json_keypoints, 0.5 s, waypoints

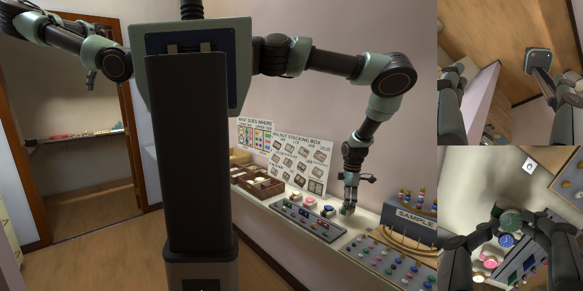R 179 -583 87, 0 0 -100, -93 37 0, 30, tips 0 -24 145, 12 23 146, -12 23 146. L 384 486 613, 0 0 -100, 0 -100 0, 126, tips 0 75 145, 12 -74 147, -12 -74 147. Base. Camera -601 -89 569, 96 5 -26, 4 -100 -5
{"right": {"points": [179.2, -582.3, 206.8, 201.9, -591.8, 86.7, 155.6, -573.6, 86.8], "thumb": [0.0, -23.6, 144.7], "index": [11.5, 23.3, 146.3], "middle": [-11.5, 23.3, 146.3]}, "left": {"points": [383.7, 486.3, 733.4, 383.7, 413.3, 613.3, 383.7, 559.4, 613.4], "thumb": [0.0, 75.1, 145.4], "index": [11.5, -74.1, 146.5], "middle": [-11.5, -74.1, 146.5]}, "base": [0.0, 0.0, 0.000]}

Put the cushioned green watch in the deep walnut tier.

{"right": {"points": [277.6, -528.7, 246.8, 293.3, -535.8, 126.7, 260.6, -522.5, 126.8], "thumb": [0.0, -15.9, 142.6], "index": [11.5, 16.9, 144.6], "middle": [-11.5, 18.2, 144.5]}, "left": {"points": [384.9, 486.7, 732.4, 384.8, 413.6, 612.4, 384.8, 559.7, 612.4]}, "base": [0.1, 0.0, 0.001]}
